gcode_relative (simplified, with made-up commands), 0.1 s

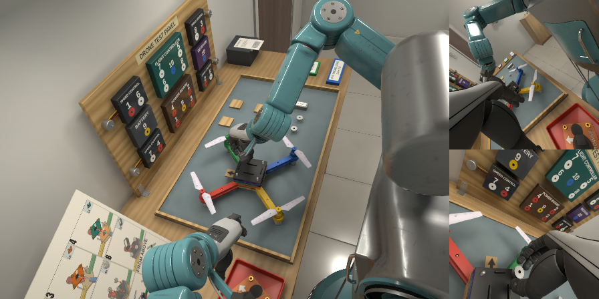R 521 -109 104, 0 -1 -100, 89 -45 0, 26, tips 15 27 124, 24 68 125, 6 67 125. L 395 195 182, 0 0 -100, -8 100 0, 96, tips 15 12 123, 21 -104 125, 4 -106 125. Base. Camera 234 378 778, 38 -54 -75, -88 -47 -11

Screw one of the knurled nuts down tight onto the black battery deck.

T1 G91 G1 X0.2 Y0.3 Z-0.1 A0.1 B-0.1 C12.9 S28.9
